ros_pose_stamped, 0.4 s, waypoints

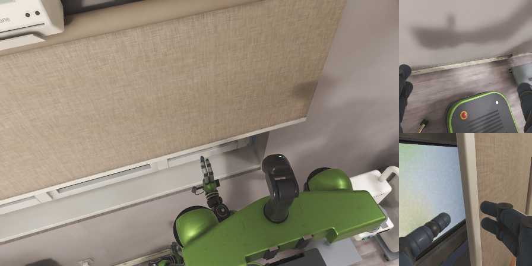R 449 97 1383, 64 0 77, -77 -1 64, 37, tips 0 -27 145, 12 27 147, -12 27 147. L 294 276 806, 54 -42 -73, -34 -90 27, 126, tips 0 75 145, 12 -74 147, -12 -74 147. Camera -248 267 2551, 58 -13 -80, -29 -96 -5
right_pose: {position: {x: 0.4488, y: 0.0969, z: 1.3833}, orientation: {x: 0.241, y: 0.242, z: 0.667, w: 0.662}}
right_gripper: {position: 0.0368}
right_thumb: {thumb_x: 0.0000, thumb_y: -0.0274, thumb_z: 0.1453}
right_index: {index_x: 0.0115, index_y: 0.0265, index_z: 0.1466}
right_middle: {middle_x: -0.0115, middle_y: 0.0265, middle_z: 0.1466}
left_pose: {position: {x: 0.2945, y: 0.2756, z: 0.8060}, orientation: {x: 0.923, y: -0.119, z: 0.317, w: 0.185}}
left_gripper: {position: 0.1261}
left_thumb: {thumb_x: 0.0000, thumb_y: 0.0752, thumb_z: 0.1454}
left_index: {index_x: 0.0115, index_y: -0.0741, index_z: 0.1465}
left_middle: {middle_x: -0.0115, middle_y: -0.0741, middle_z: 0.1465}

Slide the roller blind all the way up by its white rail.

right_pose: {position: {x: 0.4738, y: 0.0970, z: 1.4228}, orientation: {x: 0.245, y: 0.244, z: 0.667, w: 0.660}}
right_gripper: {position: 0.0232}
right_thumb: {thumb_x: 0.0000, thumb_y: -0.0206, thumb_z: 0.1453}
right_index: {index_x: 0.0115, index_y: 0.0188, index_z: 0.1466}
right_middle: {middle_x: -0.0115, middle_y: 0.0188, middle_z: 0.1466}
left_pose: {position: {x: 0.2941, y: 0.2755, z: 0.8062}, orientation: {x: 0.923, y: -0.120, z: 0.317, w: 0.184}}
